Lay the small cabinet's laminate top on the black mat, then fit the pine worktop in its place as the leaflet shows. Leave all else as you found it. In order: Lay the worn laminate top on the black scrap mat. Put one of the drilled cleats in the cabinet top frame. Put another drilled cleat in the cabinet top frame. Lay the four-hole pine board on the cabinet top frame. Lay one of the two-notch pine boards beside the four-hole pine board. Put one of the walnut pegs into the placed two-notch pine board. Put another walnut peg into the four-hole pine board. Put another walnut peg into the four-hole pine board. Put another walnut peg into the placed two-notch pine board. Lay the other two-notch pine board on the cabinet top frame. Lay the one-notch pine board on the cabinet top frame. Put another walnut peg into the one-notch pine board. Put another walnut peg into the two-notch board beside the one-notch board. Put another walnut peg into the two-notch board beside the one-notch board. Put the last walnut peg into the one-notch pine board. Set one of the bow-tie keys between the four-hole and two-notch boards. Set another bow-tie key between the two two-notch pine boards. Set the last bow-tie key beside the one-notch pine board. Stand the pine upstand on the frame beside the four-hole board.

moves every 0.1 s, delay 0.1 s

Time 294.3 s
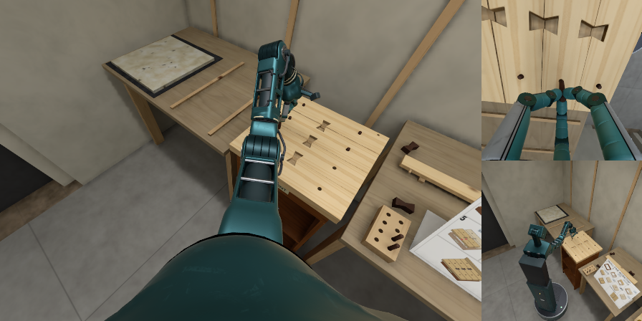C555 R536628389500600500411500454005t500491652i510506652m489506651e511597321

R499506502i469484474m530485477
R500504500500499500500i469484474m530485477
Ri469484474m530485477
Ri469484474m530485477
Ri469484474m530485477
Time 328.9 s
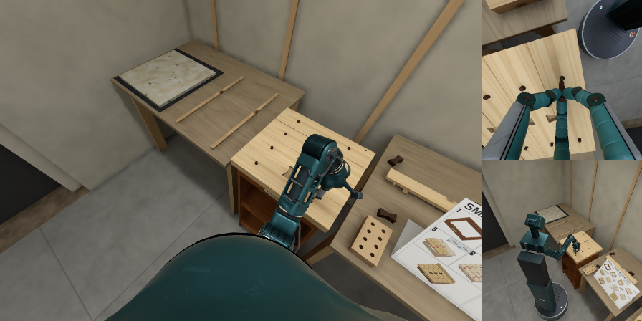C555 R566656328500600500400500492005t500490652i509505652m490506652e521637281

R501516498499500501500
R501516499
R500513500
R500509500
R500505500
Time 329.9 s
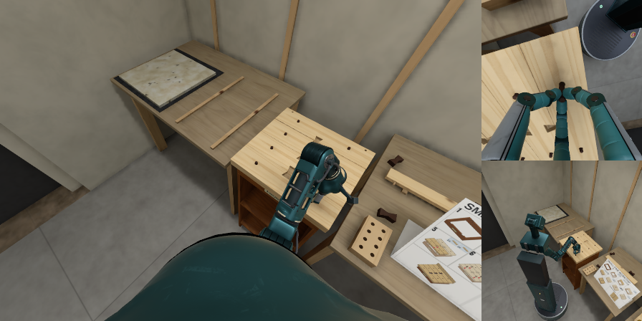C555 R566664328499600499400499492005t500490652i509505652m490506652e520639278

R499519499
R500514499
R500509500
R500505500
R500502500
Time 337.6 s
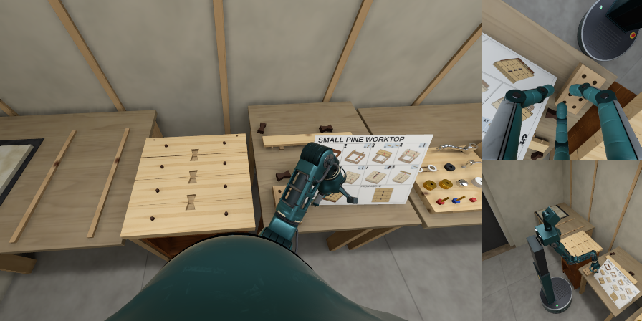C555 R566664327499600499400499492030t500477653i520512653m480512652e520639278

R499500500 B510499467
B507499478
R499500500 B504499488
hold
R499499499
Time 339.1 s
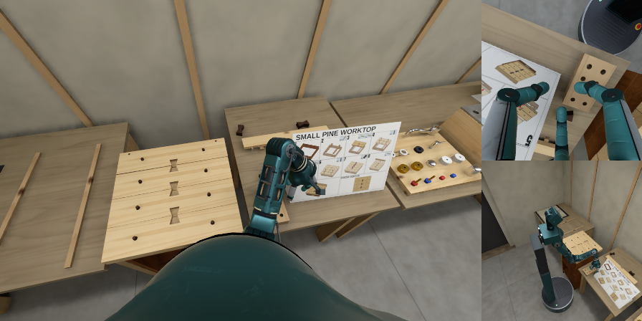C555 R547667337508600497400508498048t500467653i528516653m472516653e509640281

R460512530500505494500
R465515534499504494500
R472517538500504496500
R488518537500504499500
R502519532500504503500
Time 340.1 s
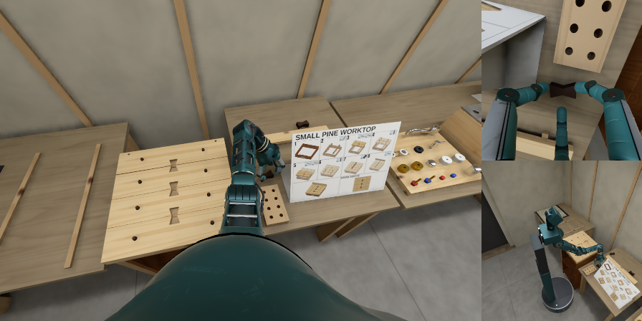C555 R529682364514599494402515512049t500467653i529517653m471517653e501624304

R500501500
hold
hold
hold
hold
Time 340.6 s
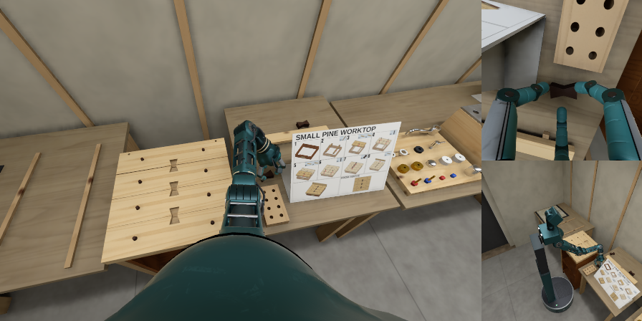C555 R529683364514599495402515513049t500467653i529517653m471517653e502624304

R500500499
hold
hold
hold
R500509500500499500500
R500519501500498500500
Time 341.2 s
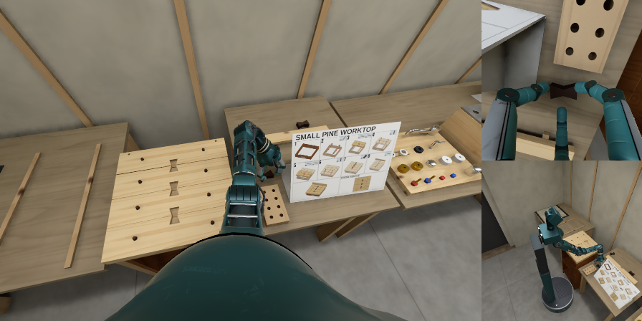C555 R530683364514599495402515513049t500467653i529517653m471517653e502625303

R500522501500498500500
R500519501
R500514500
R500510500
R500505500
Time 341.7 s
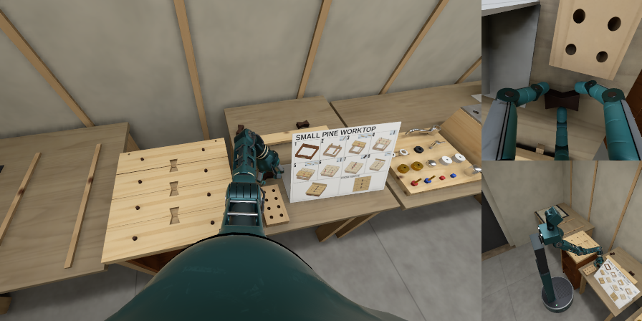C555 R530693364514599495402515511049t500467653i529517653m471517653e502623304

R500502500
R500500500
Rt500505500i495497500m504497500
hold
Rt500505500i495497500m504497500
Rt500505500i495497500m505497500
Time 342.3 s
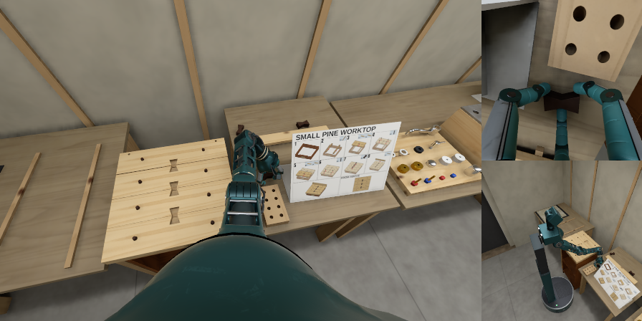C555 R530694364514599495402515511042t500471653i525515653m474515653e502623305

Rt500505500i495497500
Rt500505500i495497500m505497500
Rt500505500i495497500m500500499
Rt500505500i495497500
Rt500506499i494497499m500500499
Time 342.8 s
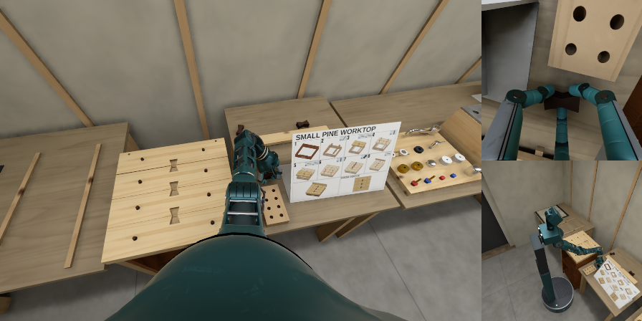C555 R530694364514599495402515511030t500478653i519511653m478513653e502623305

Rt500506500i494497499
Rt500505500i495497499m501500500
Rt500505500i495497500
Rt500505500i495497500
Rt500505500i495497500
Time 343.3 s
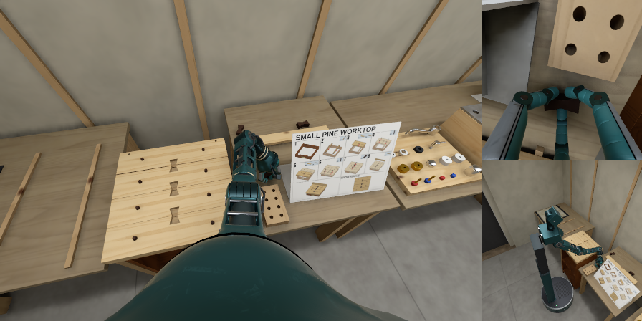C555 R530694364514599495402515511021t500486653i512507653m476514653e502623305

Rt500506500i495497500
Rt500506499i494497499
Rt500502499i497498498m503498499
Rt500504497i493496495m508495497
Rt500507495i490494493m512493495
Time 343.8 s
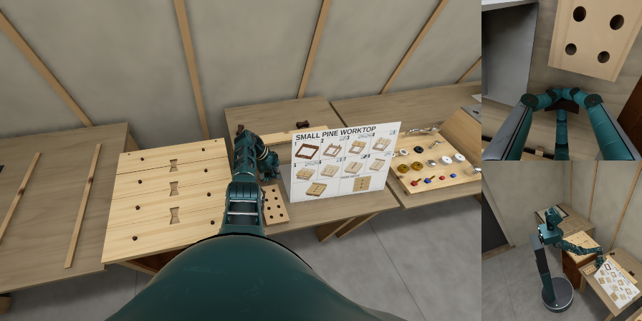C555 R530694364514599495402515511014t500492653i507504653m475514653e502623305

Rt500508496i489494493m513493495
Rt500507496
hold
hold
R500495500
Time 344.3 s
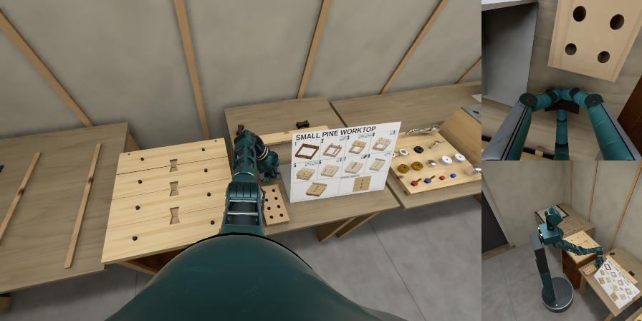C555 R530694364514599495402515511011t500493651i506504652m476514652e502623305

R500489500
R500484500
R500481500
R500483500
R500489500
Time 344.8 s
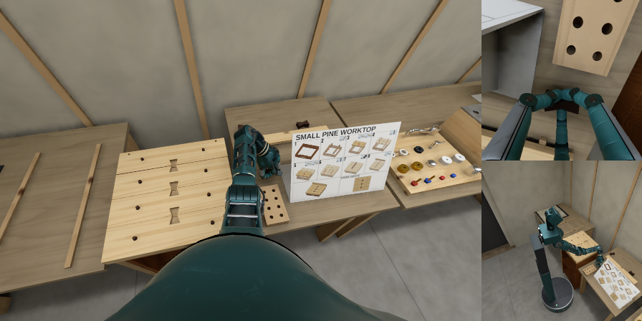C555 R530686364514599495402515511011t500493651i506504652m476514652e502624303

R500494500
R500496500
hold
hold
hold
R490494502499496500500
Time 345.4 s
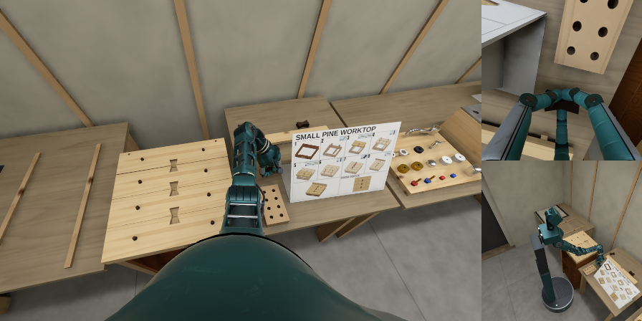C555 R530684364514599495402515511011t500493651i506504652m476514652e502625303

R478487503499491499500
R466480504499486498500
R459477505499483498500
R456475506500482498500
R454476505500482498500
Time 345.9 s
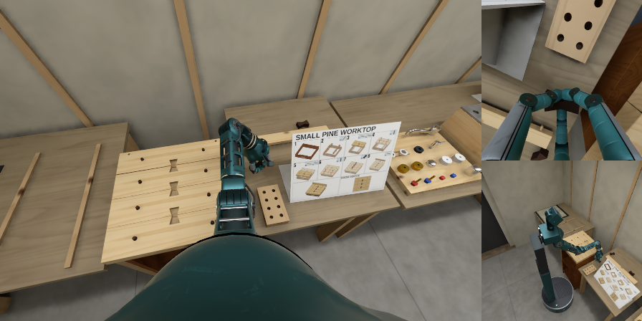C555 R516676366517598497402517491011t500493651i506504652m476514652e495627301

R453479503499482497500
R452481503499482497500
R450484502500482498500
R449486501500482498500
R448488501500482498500
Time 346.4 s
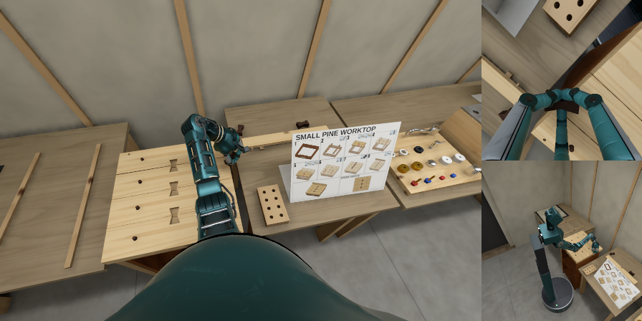C555 R490665368522597503412522459011t500493651i506504652m476514652e482627298

R448490501501482498500
R448491500501482498500
R448492500501482498500
R449494500500482498500
R451496499500482498500
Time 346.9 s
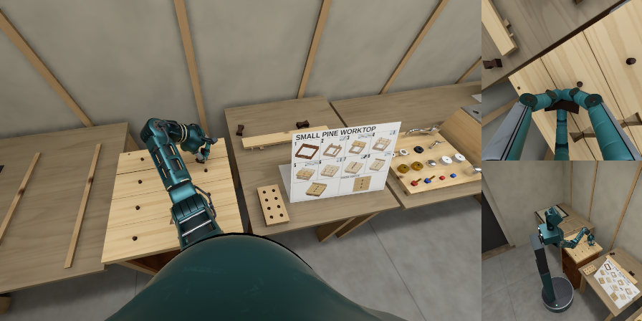C555 R462659368525596512432526432011t500493651i506504652m476514652e469625295

R453498499501482498500
R457502499501482498500
R464507500501483498500
R473511499501485498500
R484512499500489498500
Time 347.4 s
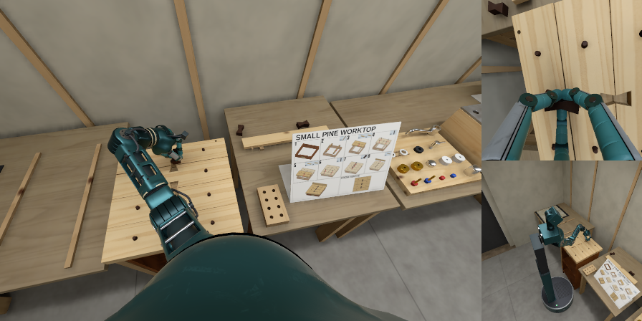C555 R437659368524595521460529413011t500493651i506504652m476514652e459621291

R492511500500493499500
R498507501500496500500
R500504500
R500501500
R500500500501500500500
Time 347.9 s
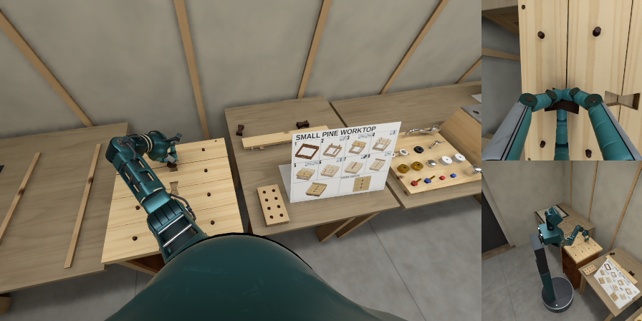C555 R433664368523594524472530409011t500493651i506504652m476514652e458622290

hold
hold
R500507499500499501500
R501514499
R501513498499499501500
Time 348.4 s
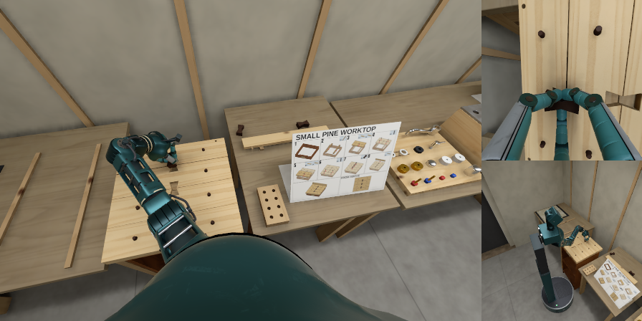C555 R432665368523594525472531409011t500493651i506504652m476514652e458623289

R501508498
R501504498498500500500
R500501499497500500500
R500500500497500500500
R500500500497500499500
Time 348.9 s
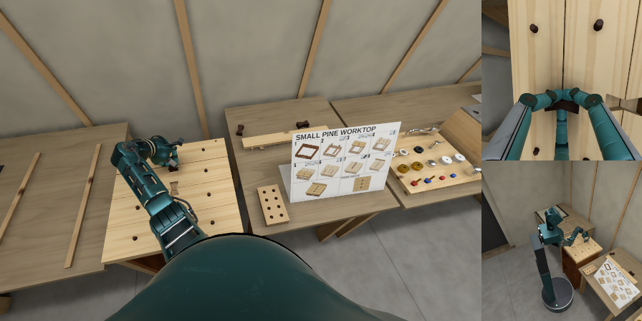C555 R433670367522595522473528408011t500493651i506504652m476514652e459624289

R500500501497500499500
R499501501497500499500
R498500500
R497500500499500500500
R497500500499500501500
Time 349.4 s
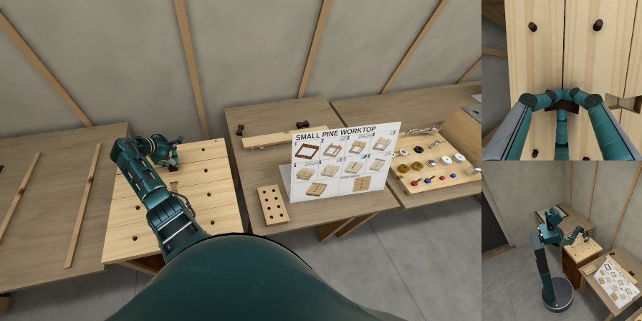C555 R432670367523596517473524407011t500493651i506504652m476514652e458621291

R498500500499500502500
R500500500499500503500
R501501500499500504500
R501501500499500504500
R501500500499500504500
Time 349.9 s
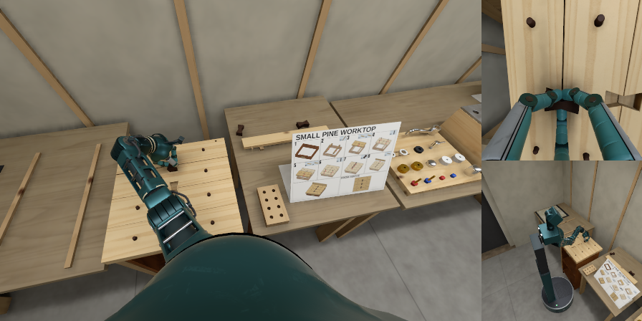C555 R432670367519597516472521406011t500493651i506504652m477514652e458621292

R501501500499500503500
R501501500500500503500
R501501500500500504500
R501501500499500504500
R501501500499500504500
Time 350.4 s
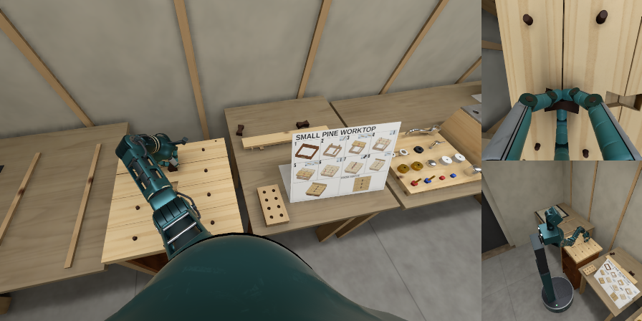C555 R432671368513598515470518406011t500493651i506504652m477514652e461623291

R501501500499500504500
R501502500499500503500
R501501501499500503500
R501501501
R501501501500500501500
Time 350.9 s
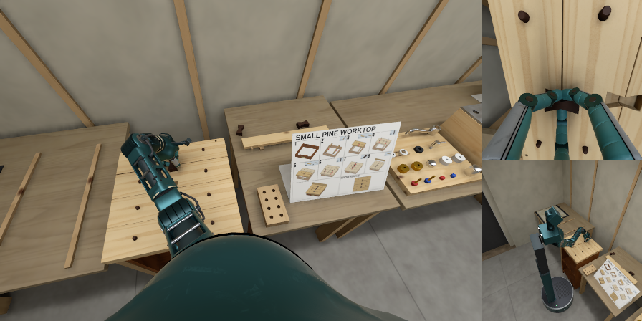C555 R432671368506599513469514406011t500493651i506504652m476514652e463624291

hold
hold
R501501501t500504497i493496495m510494496
Rt500492500i505503499m504498498
Rt500479501i518510501m497502500
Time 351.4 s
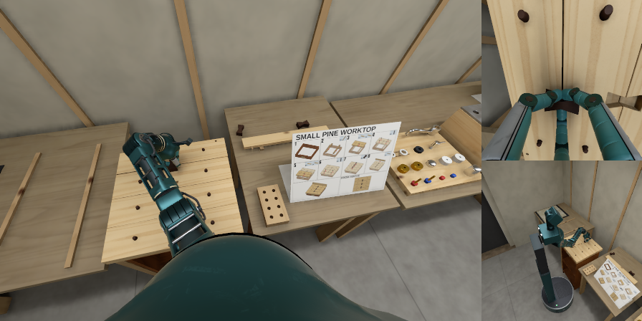C555 R433671368505599513469514406011t500493651i506504652m476514652e464624292

Rt500481501i522513501m495503500
Rt500481501i521512501m495503500
Rt500490500i510506500
Rt500495500i503502500m499501500
hold
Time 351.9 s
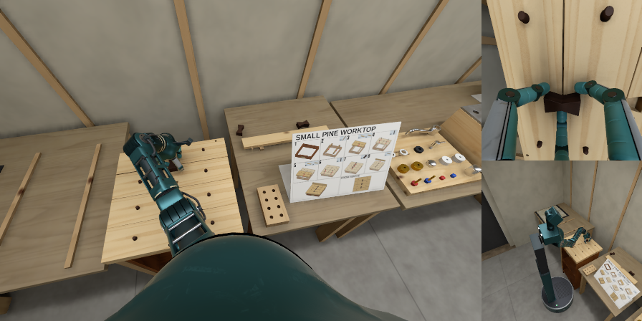C555 R433672368505599513469514406050t500467652i529517652m471517652e464624291

hold
hold
R500490500
R500481500
R500480499
R500485499
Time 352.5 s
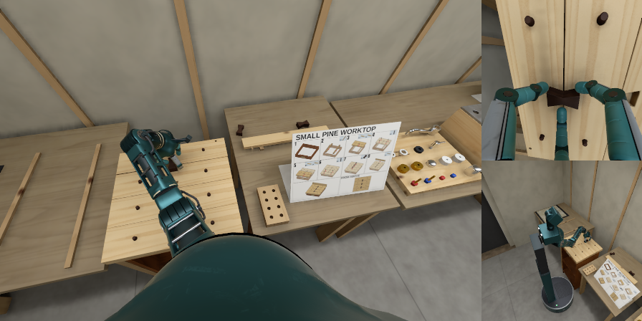C555 R433666368505599513469514406051t500466652i529517652m471517652e463624292

R500491500
R500495501
hold
hold
hold
hold
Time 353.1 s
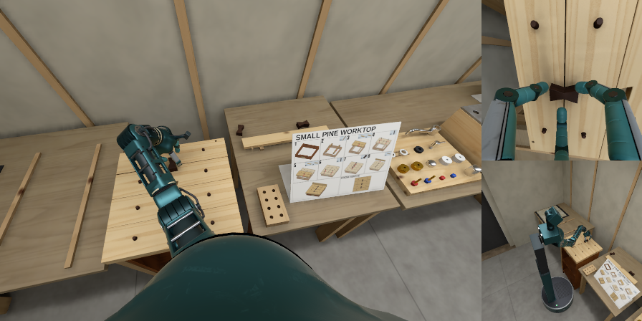C555 R433663368505599513469514406051t500466652i529517652m471517652e463623293

R499493499
R498486499500501500500
R499487500500501499500
R501493501499501497500
R501499501
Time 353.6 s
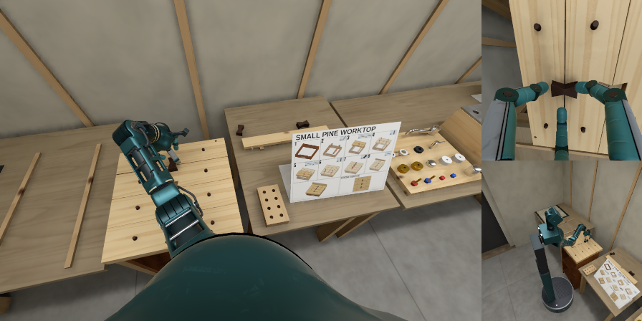C555 R433658368506599513468514406051t500466652i529517652m471517652e462622293

R500502500500501499500
hold
hold
R501500500
hold
hold
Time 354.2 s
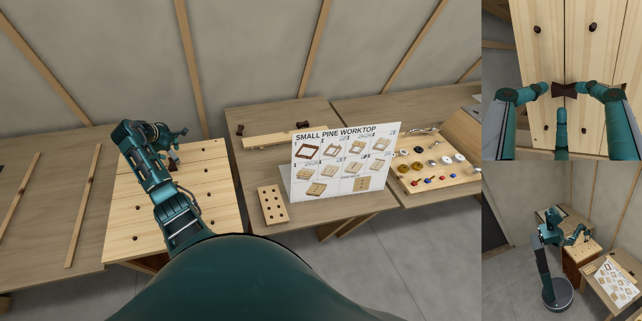C555 R433659368508599512468514406051t500466652i529517652m471517652e461621294

hold
R500510499500499500500
R500519499500498500500
R500522499
R500520500500499500500
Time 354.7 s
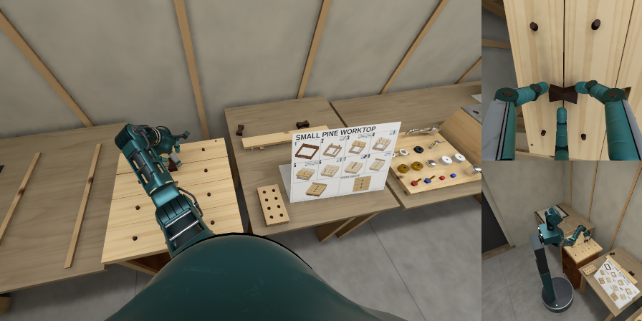C555 R433664368508599512469514406051t500466652i529517652m471517652e462622293

R500516500
R500510500
R500505500
hold
hold
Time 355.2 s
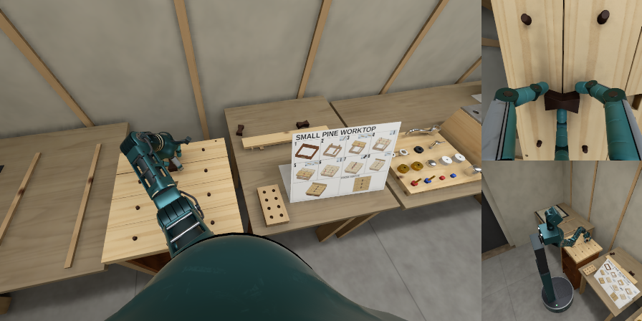C555 R433670368508599512470514406051t500466652i529517652m471517652e463623292

Rt500502500i498499500m502499500
Rt500504500i497498500m504498500
Ri497498500
Rt500504500i497498500m504498500
Rt500504500i497498500m504498500
Rt500504500i497498500m501499500
Rt500504500i497498500m499501500
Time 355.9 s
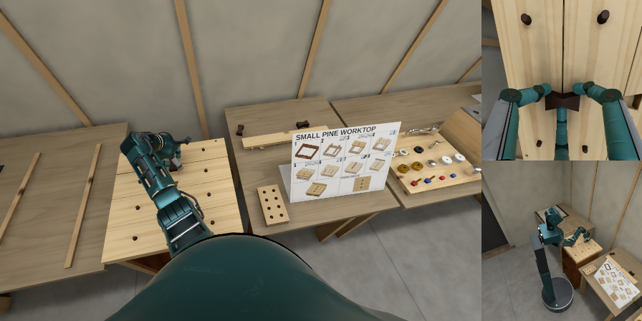C555 R433670368508599512470514406040t500472652i525514652m475514652e463623292

R501500500t500504500i497498500
Rt500504500i497498500
Rt500504500i497498500
Rt500504500i497498500
Rt500504500i497498500
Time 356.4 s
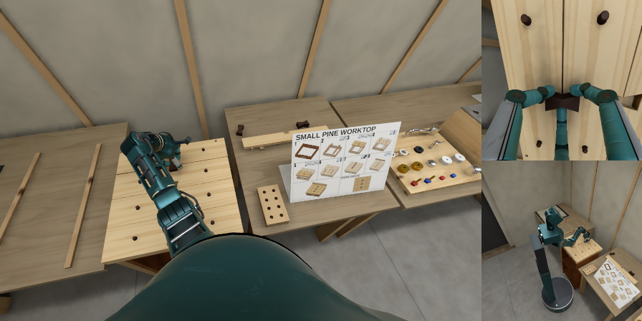C555 R433670368508599512470514406033t500479652i520512652m474515652e463624292

Rt500504500i497498500
Rt500504500i497498500
Rt500504500i497498500
Rt500504500i497498500
Rt500504500i496498500
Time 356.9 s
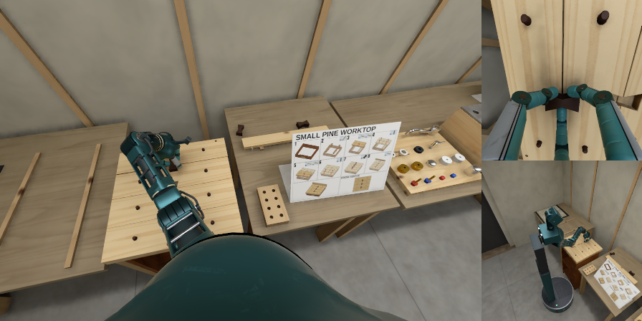C555 R433670368508599512470514406026t500485652i516509652m474515652e463624292

Rt500504500
Rt500504500i496498500
Rt500504500i496498500
Rt500505500i496498500
Rt500505500i496498500
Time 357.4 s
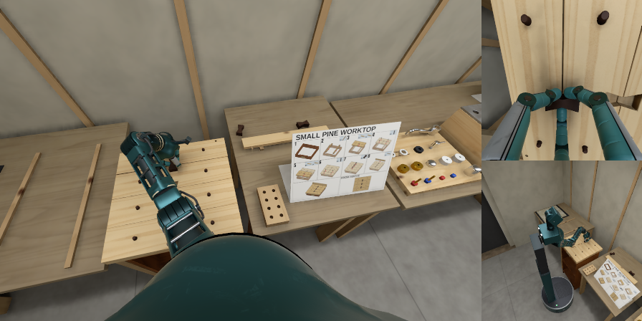C555 R433670368508599512470514406018t500491652i511506652m474515652e463624292

Ri496498500
Ri496497500
Ri498499499
Rt500505497i495497496m505497498
Rt500506497m506497498
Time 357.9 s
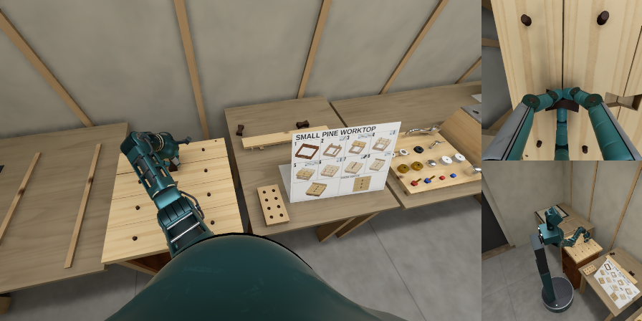C555 R433670368508599512470514406014t500493653i508505653m473515653e463624292

Ri495497497
hold
hold
R500494500
R500487500
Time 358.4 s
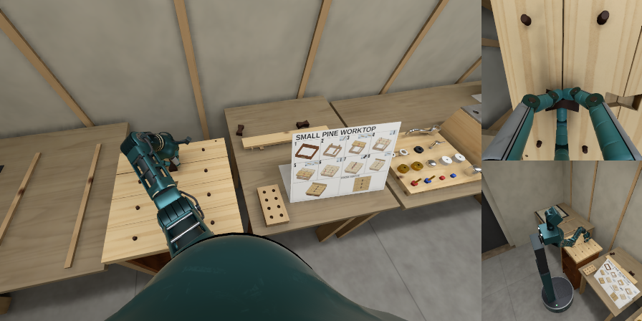C555 R433670368508599512470514406013t500494653i508505652m475515652e463624292

R500480500
R500477500i494497497
R500481500t500506497i493496496m503498499
R500489500t500501500i496498500m501499502
hold
